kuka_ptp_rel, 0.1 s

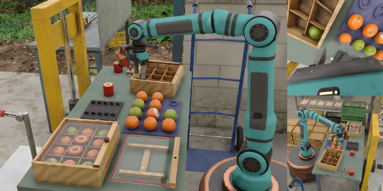R joints 13 1 101 0 78 -57, 647 -134 940, 0 0 -100, -70 72 0, 59. Base. Camera 225 1265 1570, 25 -85 -46, -96 -27 -2

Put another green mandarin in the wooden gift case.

PTP_REL {A1 -2.42, A2 -0.83, A3 1.17, A4 0.00, A5 -0.34, A6 2.42}
